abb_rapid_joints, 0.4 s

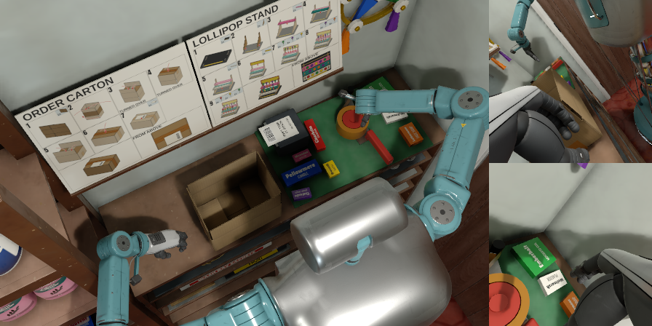R joints 102 58 -123 103 58 -85 128, 462 -421 168, 0 1 -100, 25 -97 -1, 96, tips 15 -12 123, 21 104 125, 4 107 125. L joints 21 79 -24 108 117 -73 -69, 339 335 210, -4 -7 -100, -7 100 -7, 24, tips 15 -27 124, 21 -66 125, 4 -66 125. Torso joints 420. Base. Camera -154 285 1648, 40 -16 -90, -46 -89 -5
T_ROB_R: MoveAbsJ [102.2,57.6,-122.5,103.3,58.1,-85.4,128.3], vmax, fine, tool0;
T_ROB_R: g_MoveTo 96.0;
T_ROB_R: Set_thumb [14.8,-11.9,123.1];
T_ROB_R: Set_index [21.2,104.3,124.7];
T_ROB_R: Set_middle [3.8,106.7,125.3];
T_ROB_L: MoveAbsJ [20.7,78.8,-23.6,108.4,116.9,-73.2,-69.3], vmax, fine, tool0;
T_ROB_L: g_MoveTo 24.0;
T_ROB_L: Set_thumb [14.9,-27.2,124.4];
T_ROB_L: Set_index [20.8,-66.0,125.0];
T_ROB_L: Set_middle [4.2,-66.4,125.1];
Set_torso [420.3];
Set_base [0.0,0.0,0.0];

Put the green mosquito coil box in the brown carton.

T_ROB_R: MoveAbsJ [101.9,57.9,-122.7,102.9,57.2,-85.3,127.4], vmax, fine, tool0;
T_ROB_R: Set_thumb [14.9,-12.4,122.5];
T_ROB_R: Set_index [21.4,105.7,124.2];
T_ROB_R: Set_middle [3.8,106.6,125.1];
T_ROB_L: MoveAbsJ [18.5,81.0,-22.7,109.6,118.4,-71.5,-73.3], vmax, fine, tool0;
T_ROB_L: Set_thumb [14.8,-27.5,124.5];
T_ROB_L: Set_index [20.8,-66.2,125.1];
T_ROB_L: Set_middle [4.2,-66.6,125.2];
Set_base [-0.1,0.0,0.0];
